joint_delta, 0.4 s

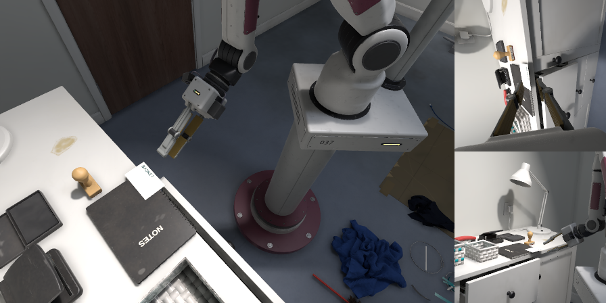R joints 89 37 145 -45 -57 -95, 189 -450 52, 60 -56 -57, -46 34 -82, 34. Camera 545 -332 563, -57 3 -82, 0 100 4

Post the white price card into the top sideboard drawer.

R533570484453388488500
